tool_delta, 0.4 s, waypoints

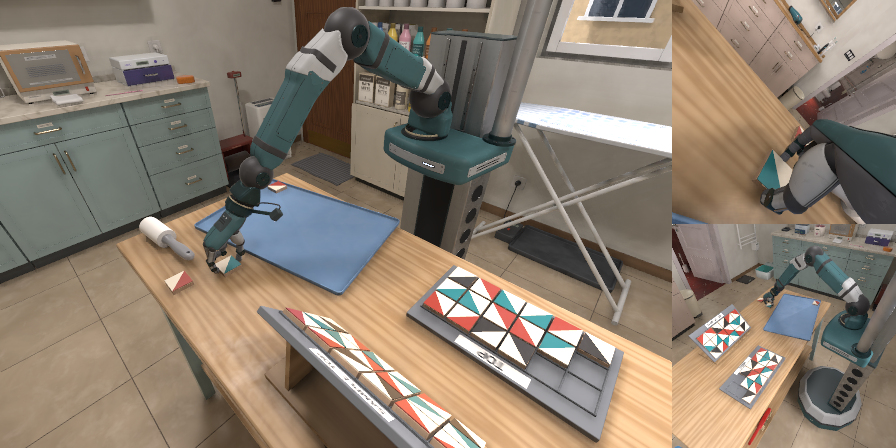R -271 536 593, -8 99 9, -73 0 -69, 29, tips 15 16 125, 15 75 126, 6 43 70. Base. Camera 554, 0 58 82, 100 1 0

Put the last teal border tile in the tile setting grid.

R499500500501520528496t500503500i500496500m500500501 B501500500
